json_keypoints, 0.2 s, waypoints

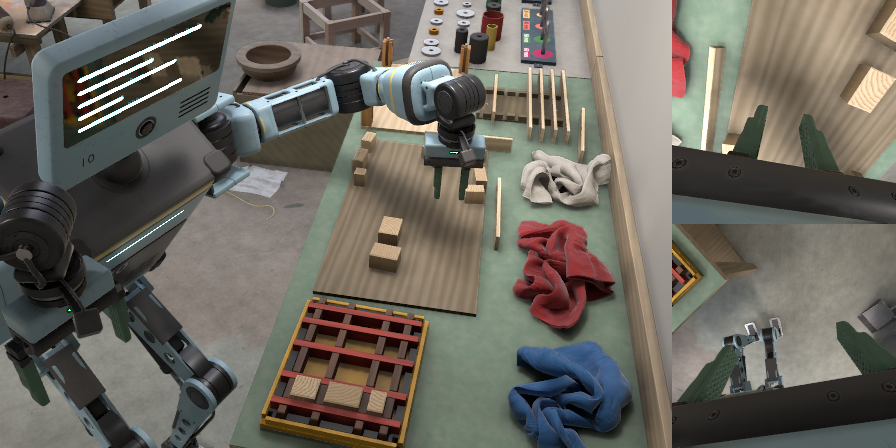R 414 -278 273, 0 0 -100, 0 -100 0, 110. L 493 497 105, 1 -1 -100, -86 -51 -1, 36. Base. Camera 999 -546 930, -47 62 -62, 80 60 -1
{"right": {"points": [413.7, -277.9, 392.5, 413.7, -212.7, 272.6, 413.7, -342.7, 272.4]}, "left": {"points": [491.2, 498.5, 224.7, 468.5, 482.9, 104.5, 517.1, 511.5, 104.9]}, "base": [0.0, 0.0, 0.000]}

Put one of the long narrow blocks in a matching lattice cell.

{"left": {"points": [487.7, 551.4, 224.7, 464.6, 536.3, 104.5, 512.8, 565.7, 104.8]}, "base": [0.0, 0.1, 0.000]}
